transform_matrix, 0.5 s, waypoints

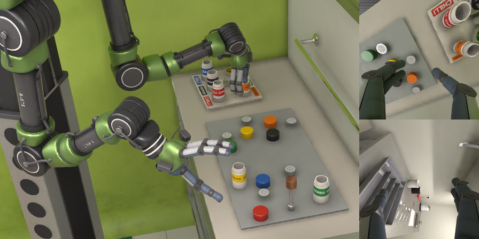R 531 -258 404, 98 -6 -20, 20 -2 98, 126, tips 0 -75 146, 12 74 147, -12 74 147. L 389 509 146, 0 1 -100, 10 99 1, 54, tips 0 36 145, 12 -36 147, -12 -35 146. Base. Camera 836 -1209 1246, -31 76 -57, 95 31 -10
right matrix: 0.067 0.203 0.977 0.531 0.998 -0.017 -0.065 -0.258 0.004 0.979 -0.204 0.404; gripper: 0.126; thumb: 0.000 -0.075 0.146; index: 0.012 0.074 0.147; middle: -0.012 0.074 0.147
left matrix: -0.995 0.102 -0.003 0.389 0.102 0.995 0.011 0.509 0.004 0.011 -1.000 0.146; gripper: 0.054; thumb: 0.000 0.036 0.145; index: 0.012 -0.036 0.147; middle: -0.012 -0.035 0.146
base: 0.000 0.000 0.000

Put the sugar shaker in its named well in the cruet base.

right matrix: 0.066 0.202 0.977 0.531 0.998 -0.017 -0.064 -0.258 0.003 0.979 -0.202 0.405
left matrix: -0.948 0.318 0.002 0.416 0.318 0.948 -0.002 0.371 -0.003 -0.001 -1.000 0.144; gripper: 0.055; thumb: 0.000 0.036 0.146
